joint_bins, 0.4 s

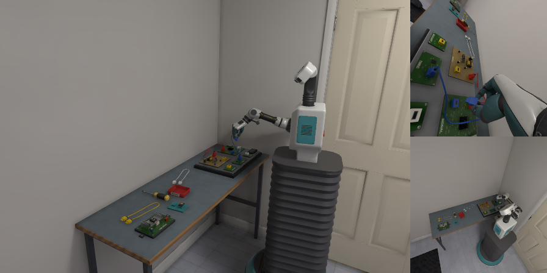R joints 13 57 100 78 -67 -47, 499 -427 172, 26 -9 -96, 63 77 10, 6, tips 14 32 124, 15 61 125, 7 45 63, -10 43 56, -22 42 51. Torso joints 375. Base. Camera -24 1700 888, 32 -89 -31, -94 -34 1

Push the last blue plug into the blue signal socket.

117 133 112 171 145 41 0 128 128 128 128 129 129 128 128 128 128 128 128 128 128 128 128 128 128 128
